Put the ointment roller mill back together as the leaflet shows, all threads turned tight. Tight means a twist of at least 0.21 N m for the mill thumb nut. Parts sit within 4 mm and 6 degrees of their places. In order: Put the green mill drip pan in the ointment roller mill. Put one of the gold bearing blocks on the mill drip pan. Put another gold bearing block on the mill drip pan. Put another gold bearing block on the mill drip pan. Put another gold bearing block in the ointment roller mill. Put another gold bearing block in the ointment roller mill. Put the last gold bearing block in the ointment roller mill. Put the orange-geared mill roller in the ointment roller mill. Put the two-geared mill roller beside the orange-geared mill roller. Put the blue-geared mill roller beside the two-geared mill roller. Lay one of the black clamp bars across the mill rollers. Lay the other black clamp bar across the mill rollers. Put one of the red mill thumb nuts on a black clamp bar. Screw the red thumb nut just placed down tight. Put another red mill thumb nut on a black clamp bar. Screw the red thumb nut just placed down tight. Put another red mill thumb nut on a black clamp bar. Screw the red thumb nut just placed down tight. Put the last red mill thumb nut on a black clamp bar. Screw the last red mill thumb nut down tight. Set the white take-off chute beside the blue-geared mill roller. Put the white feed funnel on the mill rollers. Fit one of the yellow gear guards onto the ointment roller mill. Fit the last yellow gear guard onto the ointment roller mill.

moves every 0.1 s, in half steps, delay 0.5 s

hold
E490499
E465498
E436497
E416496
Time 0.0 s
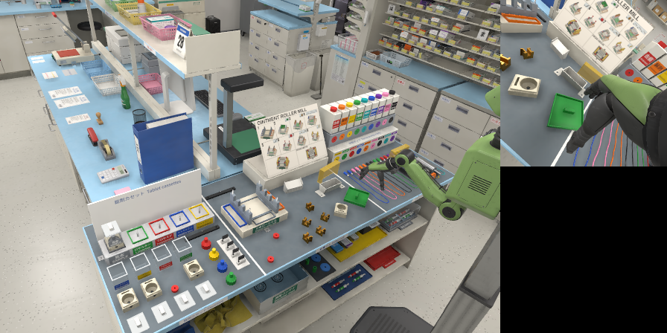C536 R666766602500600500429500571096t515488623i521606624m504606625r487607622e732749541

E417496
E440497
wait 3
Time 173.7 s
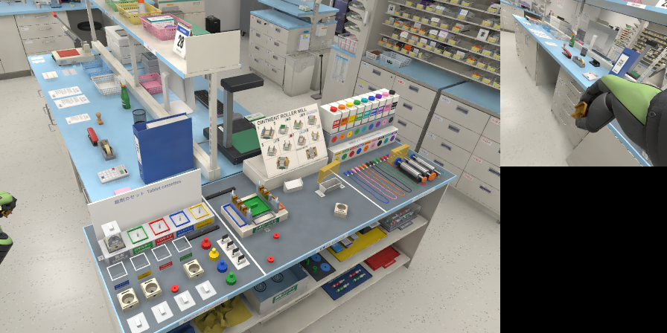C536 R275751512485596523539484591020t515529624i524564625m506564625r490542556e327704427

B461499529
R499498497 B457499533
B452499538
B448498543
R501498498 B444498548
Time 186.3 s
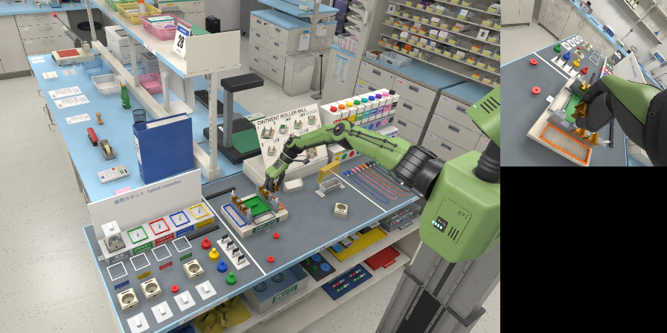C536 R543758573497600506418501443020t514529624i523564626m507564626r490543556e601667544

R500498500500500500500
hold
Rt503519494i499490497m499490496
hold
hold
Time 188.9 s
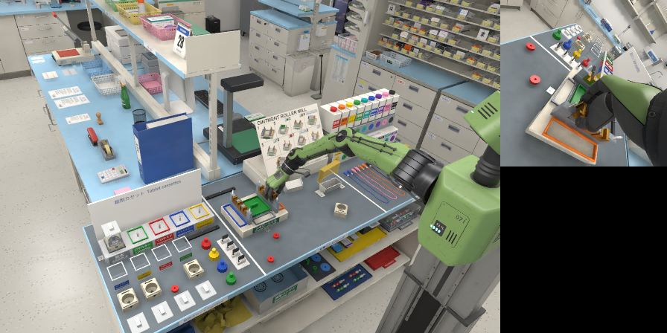C536 R543770573492599513415500447020t515529624i524564626m506564625r490543556e605675544

R502508502e500512500
R502508500e500510500
R502508500e500510500
R502508500e500510500
R502506500e500510500
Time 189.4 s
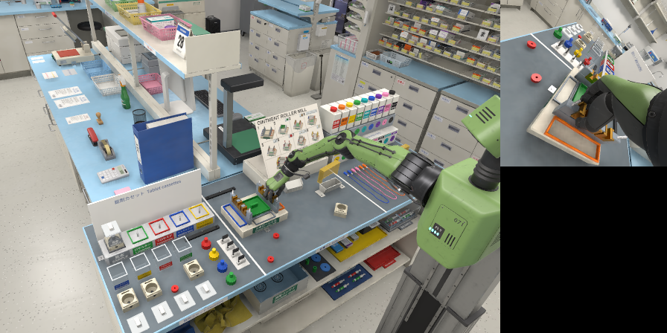C536 R543772573492599513415500447020t515529624i524564626m506564626r490543556e605678544

R502506500e500508500
R500504500e500508500
R500504500e500506500
hold
R502500500
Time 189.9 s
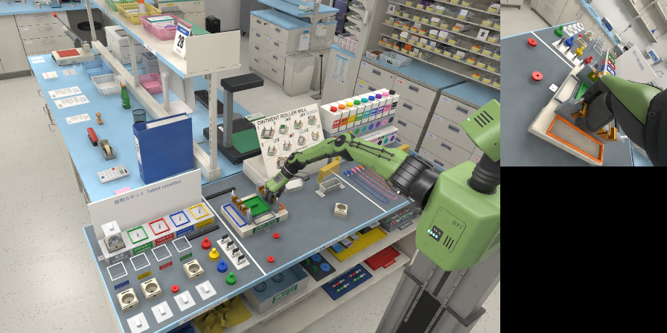C536 R543775573492599513415500447020t515529624i524564626m506564626r490543556e605680544

R502502500
hold
hold
R500500500
hold
hold
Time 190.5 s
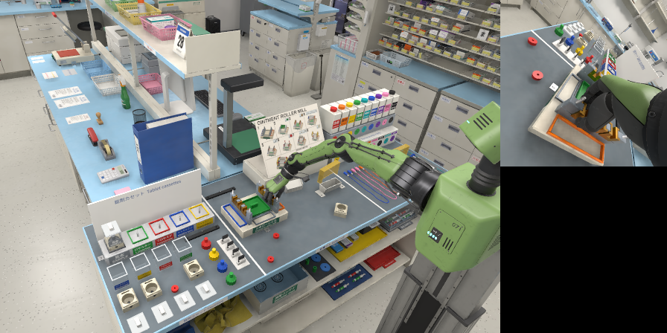C536 R543776573492599513415500447020t515529624i524564626m506564626r490543556e605681544

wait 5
Rt503518494m499491496
Rt501509498i499495499m500496499
Rt500499500i500501500m501500500
Rt500498500i500502500m500502500
Rt500497500i500503500m500503500
Rt500497500i500504500m500504500
Rt500495500i500506500m500505500r500499503
Rt500497500i500504500r500498506
Rr500497507
Rr500498506
Rr500499504
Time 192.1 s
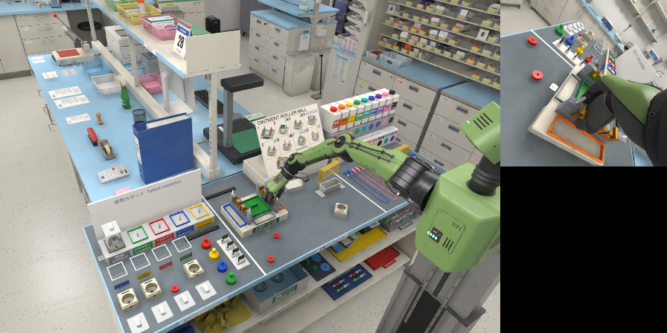C536 R543776573492599513415500447024t515527624i524566626m507566626r490543556e605681544

hold
Rr500500502
hold
hold
hold
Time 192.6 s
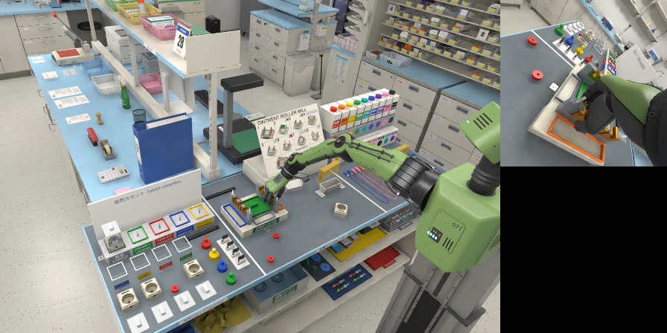C536 R543776573492599513415501447033t515523624i524571626m507571626r490540564e605681544

hold
hold
R500498498
hold
R500500498
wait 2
R500490500498498498500
R498476500494496496500
R498456502490494493500
R496440504486492491500
R478442505490502491500t500491500i500508500m500508500
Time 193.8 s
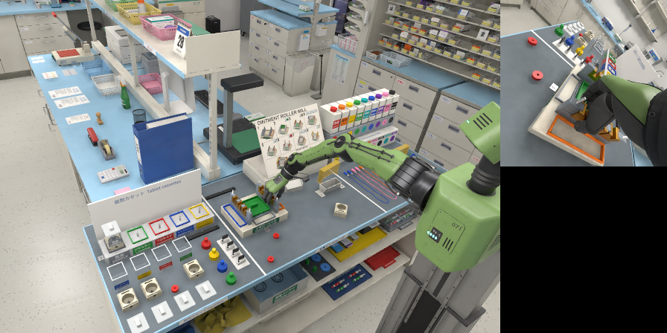C536 R543776573492599513415501447033t515523624i524571626m507571626r490540566e605681544

R450458504500520494500t500490500i500510500m500510500
R434476505506532498500
R434488505508538502500
R442494509508540504500
R455500512506538508500
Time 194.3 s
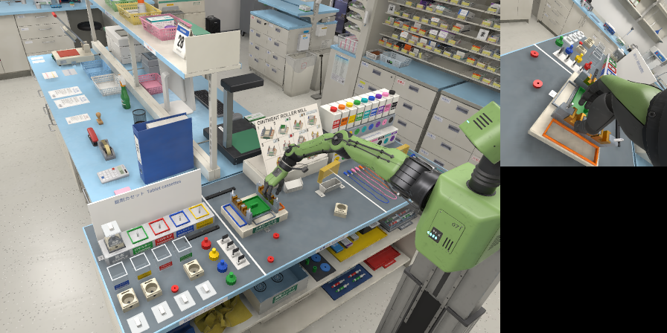C536 R542766573498600505418501443034t515523624i524571626m507571626r490540566e601677544

R461504514507536512500
R461504514509536514500
R463504512509536516500
R469504512507534516500
R477506515507534518500
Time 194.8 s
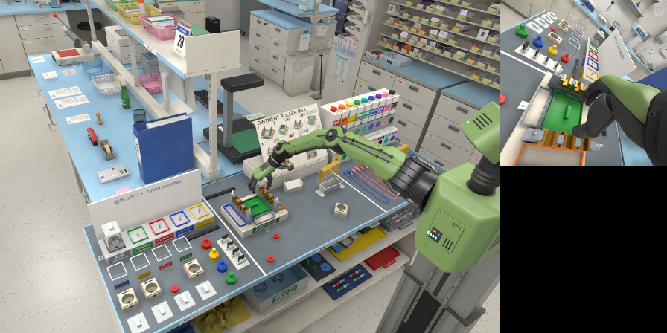C536 R525761576500600510403502475053t514513624i524581626m507581626r490540566e594671542

R481506515507534518500
R485506513507534518500
R487504513507534518500
R491506510507534518500
R492506508507534518500
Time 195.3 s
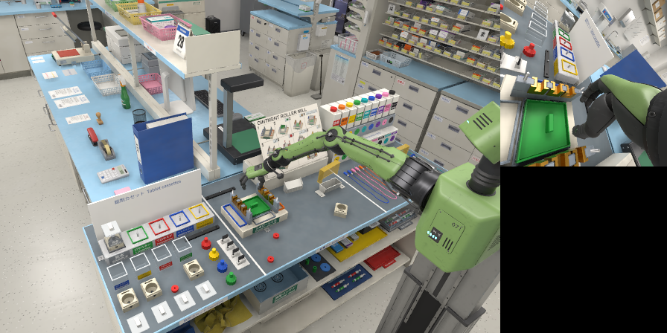C536 R517762579492598517400491504053t514513624i524581626m507581626r490540566e594672542

R496504504507534516500
R498504500507534516500
R500504496507536514500
R502504492507536514500
R501502486505538512500
